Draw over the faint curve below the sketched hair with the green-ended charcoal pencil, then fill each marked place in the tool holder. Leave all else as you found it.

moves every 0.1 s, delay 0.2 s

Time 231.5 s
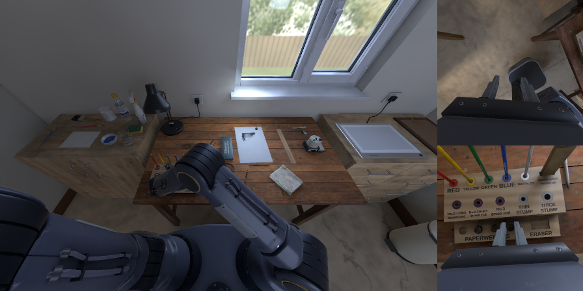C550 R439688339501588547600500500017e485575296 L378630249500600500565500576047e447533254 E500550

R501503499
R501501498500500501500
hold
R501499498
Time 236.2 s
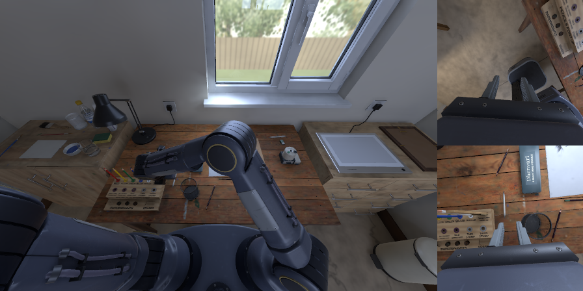C550 R438658335500594534600500500026e499561299 L378630249500600500565500576047e443533252 E500550

B506486501
hold
hold
hold
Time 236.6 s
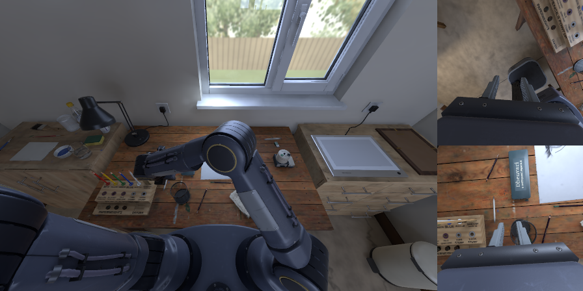C550 R438658335500594534600500500026e501560299 L378630249500600500565500576047e445533253 E500550

hold
hold
hold
hold
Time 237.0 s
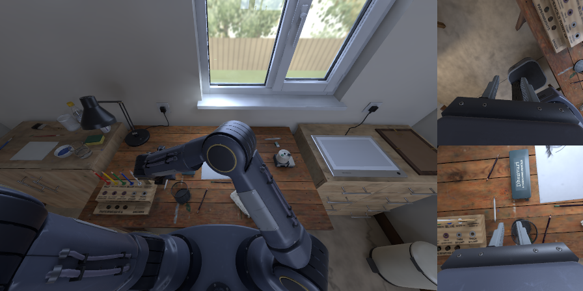C550 R438658336500594534600500500026e502561300 L378630249500600500565500576047e446533254 E500550

R525497509500499500503
R549495520500499500505
R562494525500499500500
R559494524500498500507
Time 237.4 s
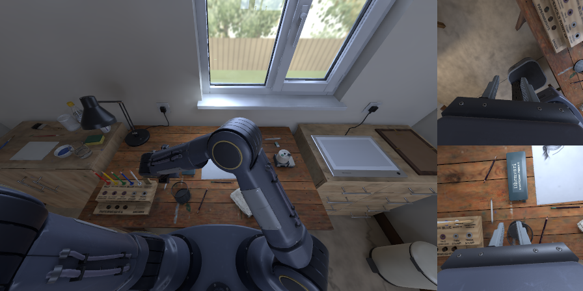C550 R445658338500594535600500501026e505559301 L378630249500600500565500576047e447533254 E500550

R559494524500498500500
R558494523
R557494523500498500500e545492504
R558494523500498500504e546494503
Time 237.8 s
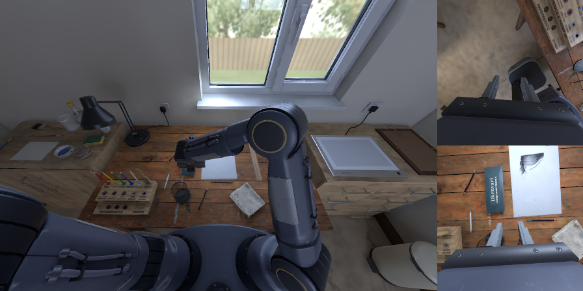C550 R470655349499594534600500503033e524551303 L378630249500600500565500576047e446533254 E500550

R560495524
R559496524500499500500
R557498524500498500500
R556501524500498499500
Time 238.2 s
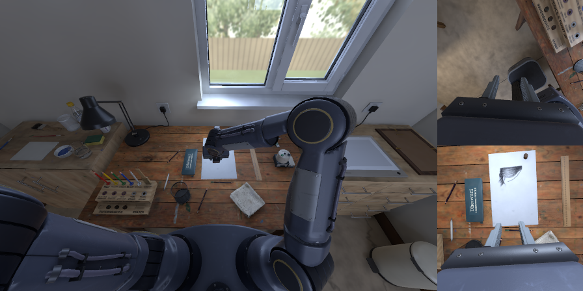C550 R496653360498594534600500505037e543548304 L378630249500600500565500576047e446533254 E500550

R556503525500498499500
R556504526500498500500
R556505526500498500500
R557505526500498500500
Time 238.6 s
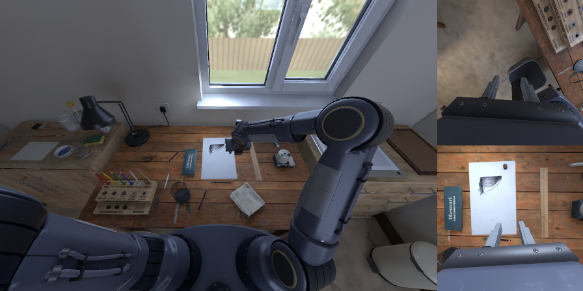C550 R520654370497594534600500509037e559549304 L378630249500600500565500576047e446533254 E500550

R556505526501498500500
R557505526501498500500e532517505
R555507526500498500500e532521506
R555510526500498500500
